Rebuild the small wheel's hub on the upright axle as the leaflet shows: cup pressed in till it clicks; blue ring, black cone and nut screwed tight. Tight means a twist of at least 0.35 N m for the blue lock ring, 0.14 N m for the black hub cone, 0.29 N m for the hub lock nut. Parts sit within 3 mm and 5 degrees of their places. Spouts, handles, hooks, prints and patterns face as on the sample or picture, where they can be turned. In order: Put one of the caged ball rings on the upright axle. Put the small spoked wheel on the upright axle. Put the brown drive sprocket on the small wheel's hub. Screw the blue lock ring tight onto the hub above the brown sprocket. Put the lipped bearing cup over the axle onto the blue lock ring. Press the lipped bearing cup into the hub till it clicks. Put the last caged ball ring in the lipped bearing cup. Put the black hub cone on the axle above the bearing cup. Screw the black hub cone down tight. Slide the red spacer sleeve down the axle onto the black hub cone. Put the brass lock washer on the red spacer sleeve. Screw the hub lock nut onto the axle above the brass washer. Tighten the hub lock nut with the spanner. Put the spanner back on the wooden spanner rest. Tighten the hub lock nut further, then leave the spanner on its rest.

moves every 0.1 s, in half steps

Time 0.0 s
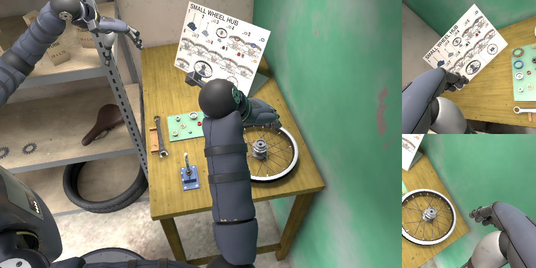C551 R521646370500600500576500565096t515488623i521606624m504606625r487607622l472604602e506638284 L432643452500600500424500435096t515512623i521394624m504394625r487393622l472396602e349642445

hold
B495500500
B482500500
B468500500
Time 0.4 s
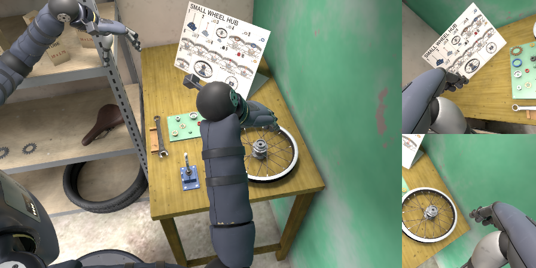C551 R519647368499600499576501565096t515488623i521606624m504606625r487607622l472604602e504638282 L430644449499600499424499435096t515512623i521394624m504394625r487393622l472396602e347642443

B461500500
B465500500
B479500500
B494500497
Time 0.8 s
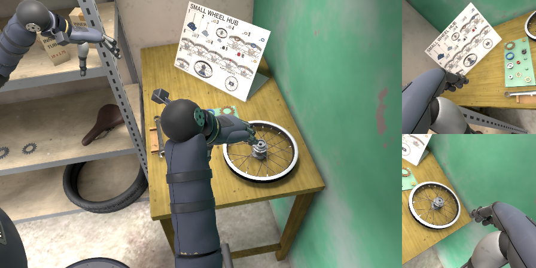C551 R506644357501600501576499565096t515488623i521606624m504606625r487607622l472604602e493638273 L417642439501600501424501435096t515512623i521394624m504394625r487393622l472396602e336642434

B501500487
B502500472
R498496492 L501496494 B501500457
R495492487 B500500446
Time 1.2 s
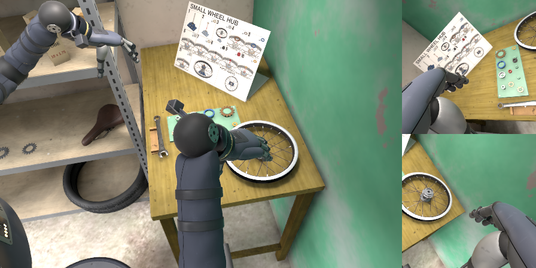C551 R514645345500600500582500557096t515488623i521606624m504606625r487607622l472604602e491638263 L433643434500600500418500443096t515512623i521394624m504394625r487393622l472396602e347642436

R500498492 B499500438
L504502501 B499500432
B500500429
B500500429
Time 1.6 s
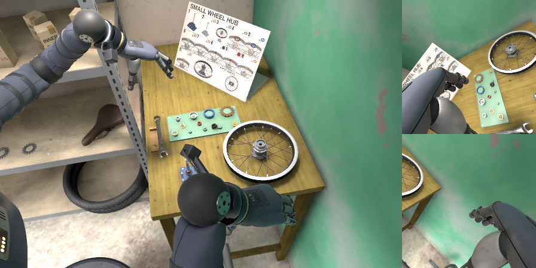C551 R520646311500600500592500539096t515488623i521606624m504606625r487607622l472604602e481638237 L460643416500600500408500462096t515512623i521394624m504394625r487393622l472396602e375642436

B500500432
B500500438
L498500500 B500500448
B500500459
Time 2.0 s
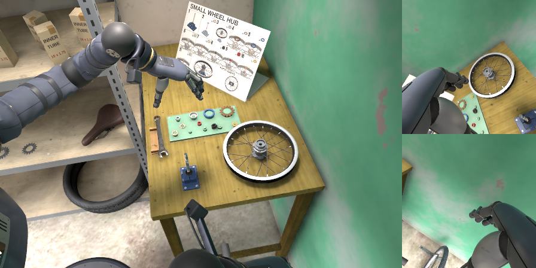C551 R519646282500600500598500521096t515488623i521606624m504606625r487607622l472604602e467638216 L479643396500600500402500479096t515512623i521394624m504394625r487393622l472396602e401642431

B500500472
L497500503 B500500487
R499500504 L497500505 B506500498
B518500502
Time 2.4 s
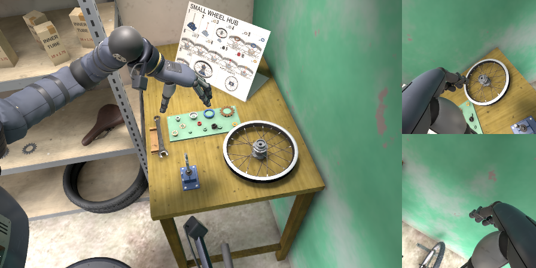C551 R519645277500600500598500518096t515488623i521606624m504606625r487607622l472604602e463638211 L483642393500600500402500482096t515512623i521394624m504394625r487393622l472396602e408642429

R505502505 B529500501
B529500501
B519500501
hold
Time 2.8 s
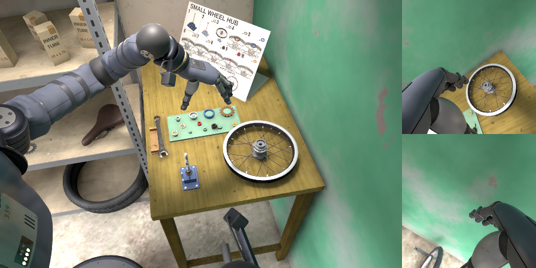C551 R533647280499600500598501518096t515488623i521606624m504606625r487607622l472604602e474638213 L497644395499600500402499482096t515512623i521394624m504394625r487393622l472396602e419642431

hold
hold
hold
hold
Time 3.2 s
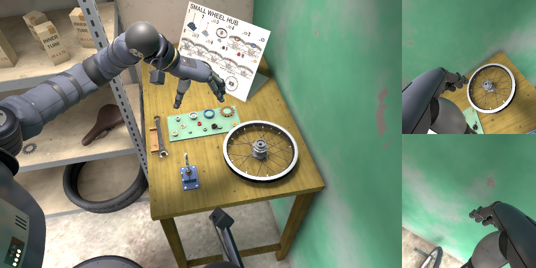C551 R529645280501600500598499518096t515488623i521606624m504606625r487607622l472604602e474638213 L492642395501600500402501482096t515512623i521394624m504394625r487393622l472396602e418642431

hold
hold
hold
hold
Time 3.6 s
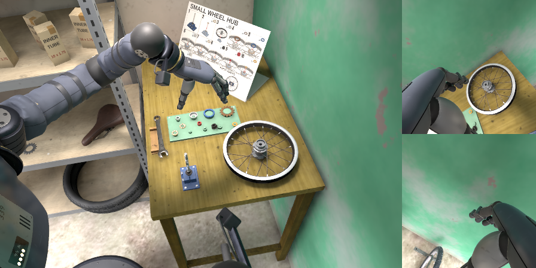C551 R530646280500600500598500518096t515488623i521606624m504606625r487607622l472604602e474638213 L493643395500600500402500482096t515512623i521394624m504394625r487393622l472396602e419642431

hold
R504498501 L504498501
R502486500e500484500 L502486500e500484500
R498468500e500468500 L498468499e500468500
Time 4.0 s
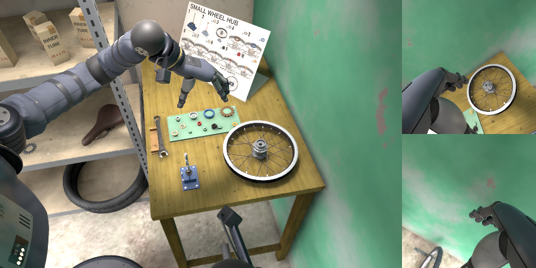C551 R531643280500600500598500518096t515488623i521606624m504606625r487607622l472604602e474636213 L494641395500600500402500482096t515512623i521394624m504394625r487393622l472396602e419641431

R496454499e500458500 L496454499e502458500
R498450499e502454501 L498448500e506456499
R502460500e500462502 L502460500e504462499
R502464500e500466502 L502466500e500466500
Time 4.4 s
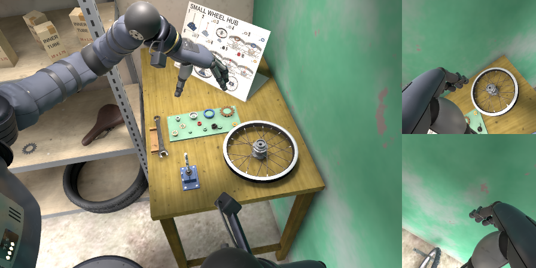C551 R530634280500600500598500518096t515488623i521606624m504606625r487607622l472604602e474627214 L494631395500600500402500482096t515512623i521394624m504394625r487393622l472396602e419632431

R500466500e500464500 L500466500e498464500
R498462500e500462500 L498462500e500462500
R498464500e500464500 L498464500e500464500
R500466500e500466500 L500466500e500466500
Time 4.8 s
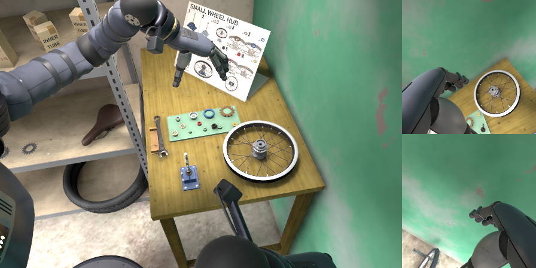C551 R530625280500600500598500518096t515488623i521606624m504606625r487607622l472604602e474619214 L493623395500600500402500482096t515512623i521394624m504394625r487393622l472396602e419624431

R502468500e500468500 L502468500e500466500
R502468500e500468500 L500468500e498468500
R500476500e497472497 L500476500e494470501
hold
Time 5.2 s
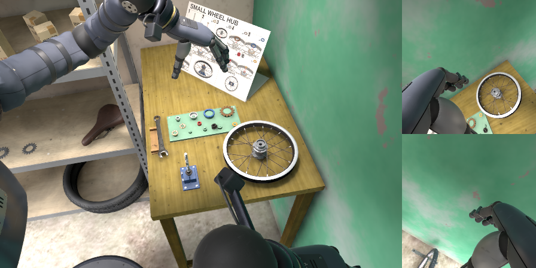C551 R530619280500600500598500518096t515488623i521606624m504606625r487607622l472604602e474612214 L494617395500600500402500482096t515512623i521394624m504394625r487393622l472396602e419616431

hold
L500500500
hold
hold
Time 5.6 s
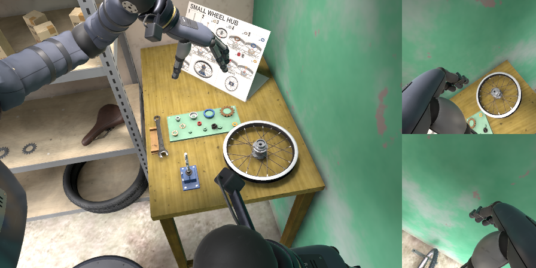C551 R531620280500600500598500518096t515488623i521606624m504606625r487607622l472604602e474612213 L494617395500600500402500482096t515512623i521394624m504394625r487393622l472396602e419616431

hold
Li499500500m500508500r500502501
Li497500500m500530494r500525500l501510505
L500500500i495500500m501552474r501555484l504540505
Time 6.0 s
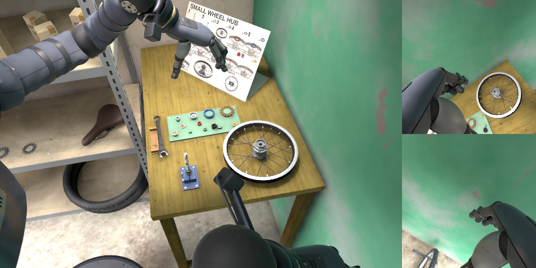C551 R530620280500600500598500518096t515488623i521606624m504606625r487607622l472604602e474612213 L494617395500600500402500482092t515512623i519394624m504416622r487411623l472403606e419616431

Li495500500m502550454r502558458l507562483
Lm502528458r502536447l506550456
Lm501509476l503522457
Ll500501478
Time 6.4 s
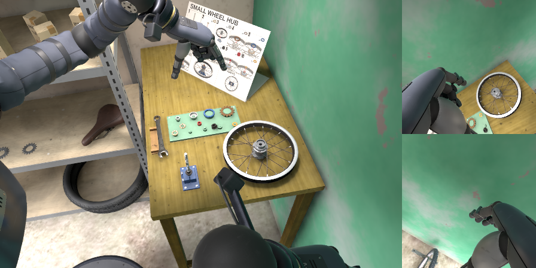C551 R530620280500600500598500518096t515488623i521606624m504606625r487607622l472604602e474612213 L494617395500600500402500482072t515512623i515395624m506456575r490460568l479462565e419616431

Lr500500496l500500494
Ll501500498
L500502500l501500498
L500508500500498500500l501500498
L499516502500494500500l500500498e499516496
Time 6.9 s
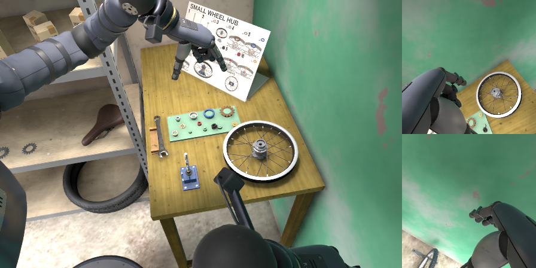C551 R530620280500600500598500518096t515488623i521606624m504606625r487607622l472604602e474612213 L494618395500600500402500481072t515512623i515395624m506457575r490460566l479461561e418617431

L499528504500492500500e498532492
L497540507498488500500e494540491
L496550511498484500500e490548490
L493556514498482500500e485554489
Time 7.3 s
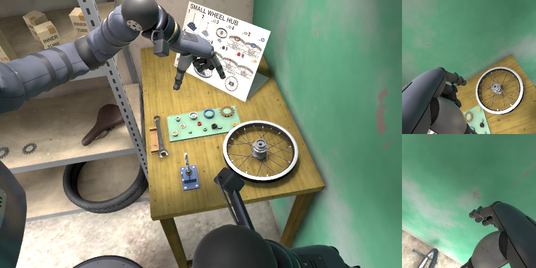C551 R530620280500600500598500518096t515488623i521606624m504606625r487607622l472604602e474612213 L493628397500600499404499471072t515512623i515395624m506457574r490460566l479461560e417625429

L487562515498478500500e478558487
L482568519498474499500e472564484
L476570522500472498500e465566481
L469570528500470500500e460566478
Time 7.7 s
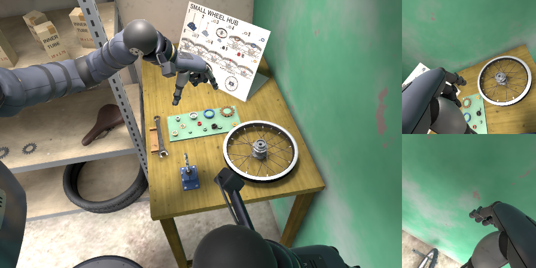C551 R530620280500600500598500518096t515488623i521606624m504606625r487607622l472604602e474612213 L489643402501600497412500452072t515512623i515395624m506457574r490460566l479461560e411639426

L462570531500468502500e454562478
L456568531500468502500e450558479
L454560533500468502500e448550479
L452554532502470501500e450544479
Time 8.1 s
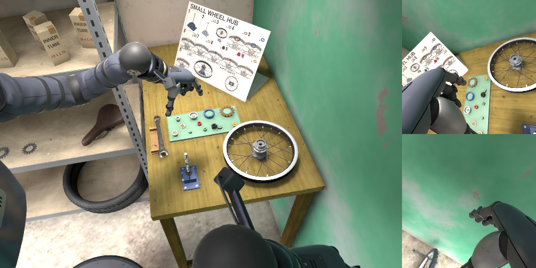C551 R530620280500600500598500518096t515488623i521606624m504606625r487607622l472604602e474612213 L479657409501600497426499432072t515512623i515395624m506457574r490460566l479461560e400652421

L451548530502472501500e450536481
L457540526502474501500e457528483
L462530521504480501500e466520487
L471522517505486503500e473514492
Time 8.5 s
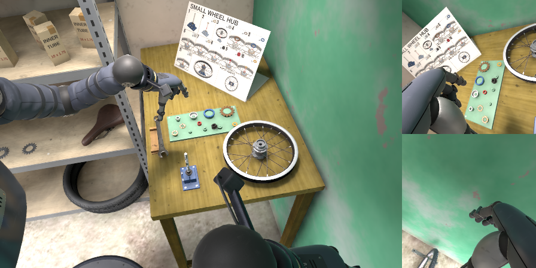C551 R530620280500600500598500518096t515488623i521606624m504606625r487607622l472604602e474612213 L470665415501600500439500421072t515512623i515395624m506457574r490460566l479461560e390658417

L482514510502490501500e484508493
L491506504e493504496
hold
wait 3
R498500500
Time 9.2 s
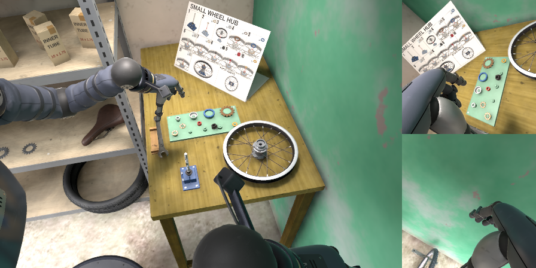C551 R530620280500600500598500518096t515488623i521606624m504606625r487607622l472604602e474612213 L468666416500600500442500419072t515512623i515395624m506457574r490460566l479461560e387660416

R497502503502500501500
R496506511507498503500
R495510522513498503500e497506497
R489514531520498506500e494510491
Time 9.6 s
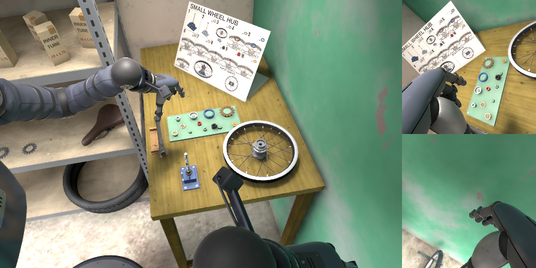C551 R530621283498600505598501519096t515488623i521606624m504606625r487607622l472604602e474613213 L468666416500600500442500419072t515512623i515395624m506457574r490460566l479461560e387660416

R483516541527498508500e494512493
R476518549534498513500e491518490
R470518558540498515500e489524488
R463516564546498520500e490526492
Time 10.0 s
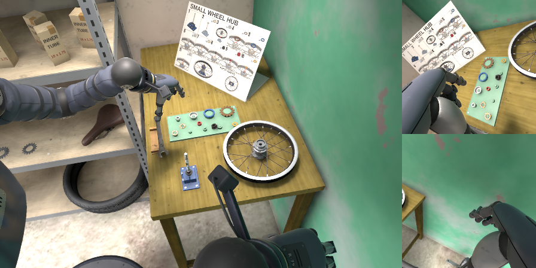C551 R524625295489595530598504521096t515488623i521606624m504606625r487607622l472604602e472616211 L468666416500600500442500419072t515512623i515395624m506457574r490460566l479461560e387660416

R456510568551500527500e487526489
R448502569557502534500e484528485
R442494569563506541500e482530486
R441482563567508550500e480532484
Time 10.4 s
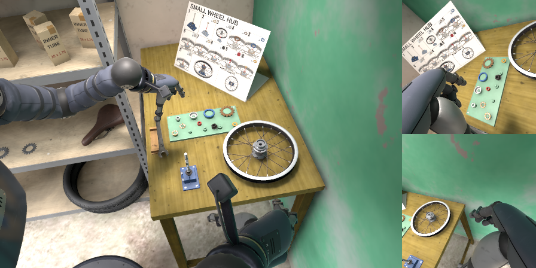C551 R512624311469569566595519524096t515488623i521606624m504606625r487607622l472604602e469622209 L468666416500600500442500419072t515512623i515395624m506457574r490460566l479461560e387660416

R443470554569510558500e478534483
R447460545571512566500e476534483
R456450533573514576500e473534482
R471446515573514584500e471534482
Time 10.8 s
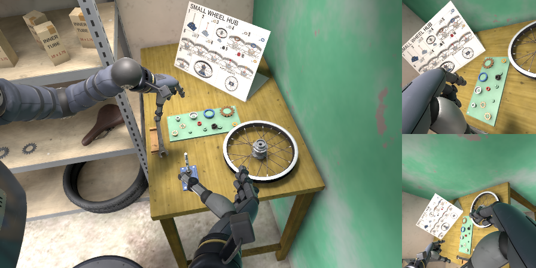C551 R500613323458506590580548535096t515488623i521606624m504606625r487607622l472604602e464630205 L468666416500600500442500419072t515512623i515395624m506457574r490460566l479461560e387660416

R485446499570514591500e469532481
R499446488572516598500e469530482
R509448477574512608500e470532486
R516456470575506618500
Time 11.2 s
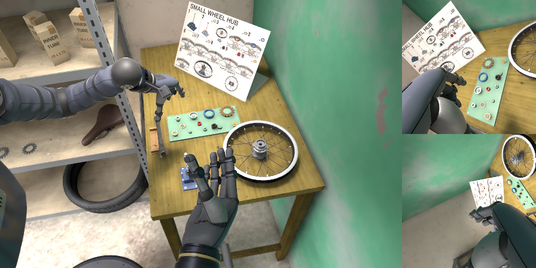C551 R501599320492436576539568562096t515488623i521606624m504606625r487607622l472604602e457636201 L468666416500600500442500419072t515512623i515395624m506457574r490460566l479461560e387660416

R523472468574502625500
R527498467572498627500
R528524469568496626500
R525550474564496625500
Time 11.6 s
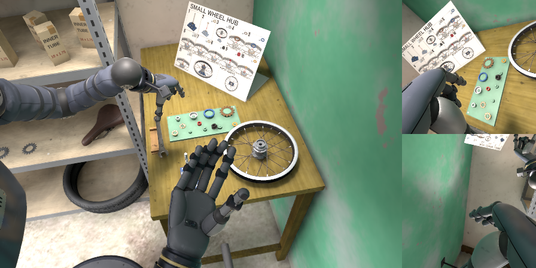C551 R509598311564432536484534593096t515488623i521606624m504606625r487607622l472604602e453642201 L468666416500600500442500419072t515512623i515395624m506457574r490460566l479461560e387660416

R514574480557498624500
R501592485553500621500e480522501
R483602490547504616500e480520501
R466608494540506612500e482518500
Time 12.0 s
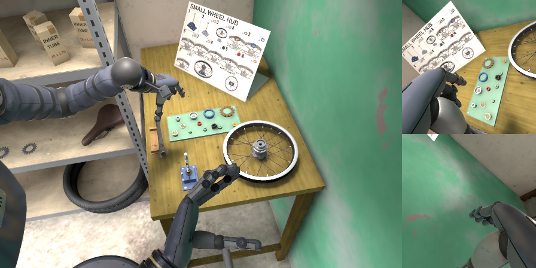C551 R511620307598501520481473594096t515488623i521606624m504606625r487607622l472604602e448647201 L468666416500600500442500419072t515512623i515395624m506457574r490460566l479461560e387659416

R450608497535506605500e482518500
R440602497527508598500e484516500
R430592498521510592500e485512499
R423580497515510583500e486512501
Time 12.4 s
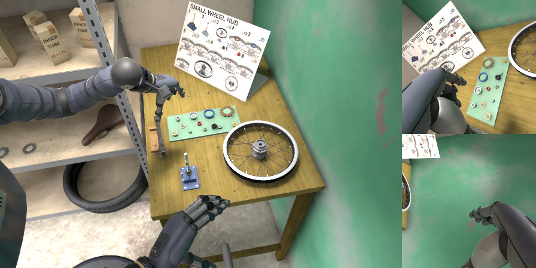C551 R497645306573564522517451585096t515488623i521606624m504606625r487607622l472604602e444651201 L468666416500600500442500419072t515512623i515395624m506457574r490460566l479461560e387660416

R421570498511510573500e488510501
R425558495507510564500
R431546493502508555500
R441534493500506545500
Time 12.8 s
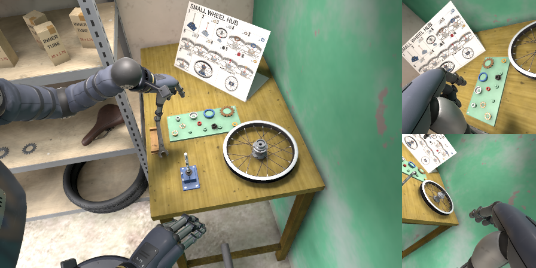C551 R479659306535591523546462580096t515488623i521606624m504606625r487607622l472604602e441653201 L468666416500600500442500419072t515512623i515395624m506457574r490460566l479461560e387660416

R451528493498506535500
R462518494500506527500
R475510498500504516500
R489506498500500508500
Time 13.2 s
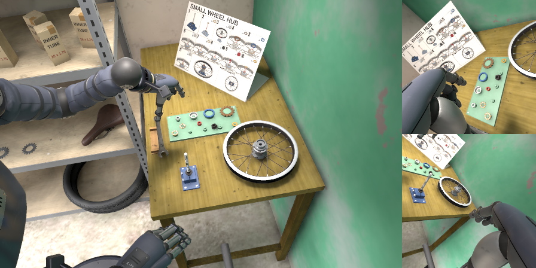C551 R469664304516596521556473578096t515488623i521606624m504606625r487607622l472604602e439655201 L468666416500600500442500419072t515512623i515395624m506457574r490460566l479461560e387660416

hold
hold
hold
hold
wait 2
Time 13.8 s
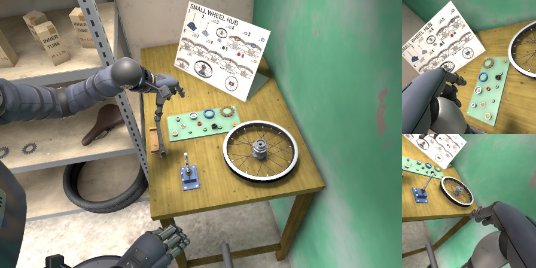C551 R469664304515597522556474579096t515488623i521606624m504606625r487607622l472604602e439655201 L468666416500600500442500419072t515512623i515395624m506457574r490460566l479461560e387660416

R496502507t500508501i500492501m500492500r500492500l500494503 L497504507t500492502i500514502
R491506512t500512501i500488501m500488500r500488500l500491505 L493506512t500488501i500518498
R490508517t500512501i500487501m500488500r500488500 L490508517t500488501i500515496
R490508517498500500500t500512500i500489500m500488500r500488500l501494503 L490508517t500491498i500512485
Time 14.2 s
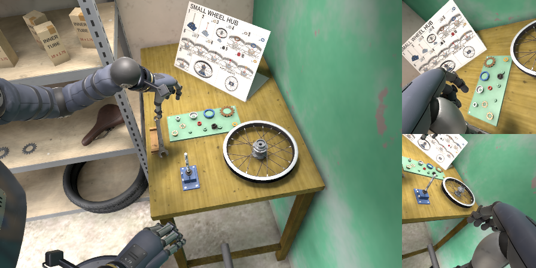C551 R467665307515597521556474579077t515501624i521592626m504594625r488594622l472596607e439657203 L466668418500600500442500419049t515500625i515414621m506457574r490460566l479461560e385659417

R490510517t500512500i500489500m500488500r500488500l501491503 L488510517t500491493i501511485
R488512519t500512500i500490500m500488500r500488500l501490502 L488510519t500488485i501510489
R487512522t500501500i500499500m500497500r500495500l500492501 L487512522t500489484i501508496
R485512524t500506500i500498500m500499500r500495500l499495499 L485514524t501489489i501504499
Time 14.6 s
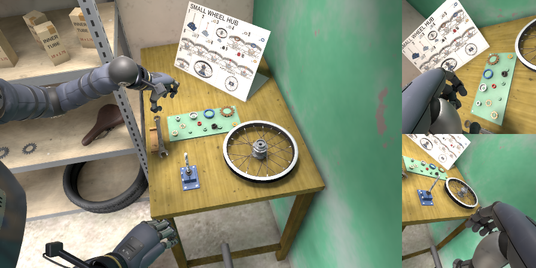C551 R465668311515597521556475579057t515511625i521583626m504583625r488582622l474582611e439661208 L464670423500600500442500419028t516485609i517427608m506457574r490460566l479461560e379659417

R483512524t500501500i500496500m500496500l499505498 L485514524t500496498l500500499
R483512522t500504500r500496500l499498498 L485512524t500496500i501505499m500500498r500500498l500499498
R486512520t500503500i500496500m500495500l500499499 L487510522t501496499i500501500m500499500r501500500l500500499
R488510519t500509499i500496499m500498499l500496500 L490510517500500502500t500497498i500502500
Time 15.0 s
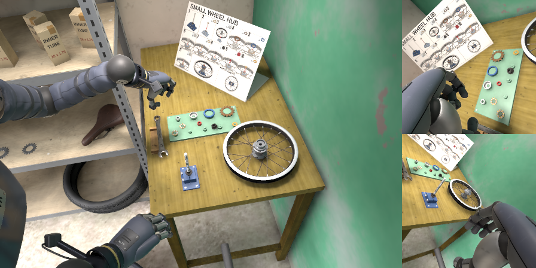C551 R461671316515597521556475579047t515515625i521578626m504578625r488578622l473581609e438665214 L461673428500600500442500419021t517479607i517430607m506456574r490460565l478461559e373658418

R490510517t500502500i500499500m500499500 L490510517t501493497i501506498m500500498r500500498l501500498
R491508516t500506499i500496499m500498499 L490510517t500500499i500501500m500501500r499500500l501500500
R491508514t500498500i500501500m500500501 L491508514t500500501i499497501r500500501
R491506512i500501500 L493506512t500502501
